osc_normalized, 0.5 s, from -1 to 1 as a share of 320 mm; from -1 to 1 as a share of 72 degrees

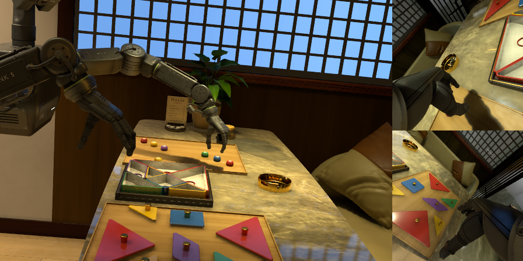R 365 -441 263, 0 0 -100, 100 0 0, 81, tips 13 -10 103, 18 89 104, 3 90 105, -11 90 102, -24 88 86. L 652 268 87, -4 1 -100, -83 55 4, 26, tips 13 -13 105, 13 -66 106, 5 -37 62, -8 -34 56, -18 -33 50. Base. Camera 504 -1380 539, 4 97 -23, 99 -2 10

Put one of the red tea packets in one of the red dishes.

[0.000, 0.000, 0.000, 0.000, 0.000, 0.000, -1.00, 0.000, 0.000, 0.000, 0.000, 0.000, 0.000, 0.000, 0.000, 0.000, 0.000, 0.000, 0.000, 0.000, 0.000, 0.000, 0.148, 0.151, -0.050, 0.000, -0.020, 0.449, 0.37, 0.000, 0.000, 0.000, 0.000, 0.000, 0.000, 0.000, 0.000, 0.000, 0.000, 0.000, 0.000, 0.000, 0.000, 0.000, 0.000, 0.000, 0.000]
